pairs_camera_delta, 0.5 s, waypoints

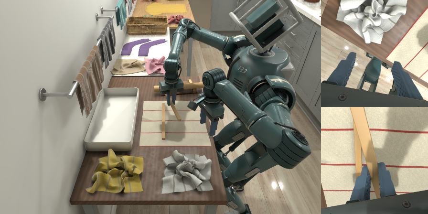R 54 -23 1225, 1 79 61, 97 -17 19, 15. L 179 74 917, 2 80 60, -34 -56 76, 63. Base. Camera 819, -2 -80 -61

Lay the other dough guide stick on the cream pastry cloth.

R: position x=-5 y=+62 z=+7 rotation rx=-0.1 ry=+11.5 rz=+8.8 grip=-15 | L: position x=+0 y=+0 z=+0 | base forward=+0 left=+0 turn_left=+0.0
